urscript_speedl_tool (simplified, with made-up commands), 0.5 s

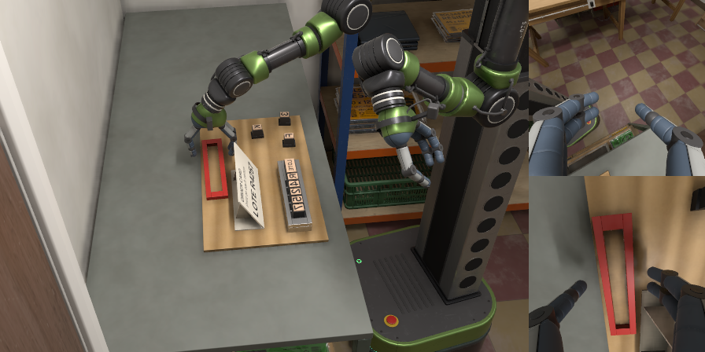R -161 1061 1266, 0 100 0, 99 0 12, 84, tips 0 -51 146, 12 50 147, -12 50 147. L 302 795 882, 58 78 -23, -42 5 -90, 50, tips 0 34 145, 12 -33 147, -12 -32 147. Base. Camera 1116, -1 68 74, 100 2 0

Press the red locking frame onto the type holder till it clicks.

right: speedl(in_tool([-0.003, 0.002, 0.032, 0.00, -0.02, 0.00]), a=5)
right: rq_move(104)
right: set_thumb([0.000, 0.010, 0.000])
right: set_index([0.000, -0.011, 0.000])
right: set_middle([0.000, -0.009, 0.000])
left: speedl(in_tool([0.000, 0.000, 0.000, 0.00, 0.00, 0.00]), a=5)
left: rq_move(154)
left: set_thumb([0.000, 0.000, 0.000])
left: set_index([0.000, 0.000, 0.000])
left: set_middle([0.000, 0.000, 0.000])
set_base([0.000, 0.000, 0.000])
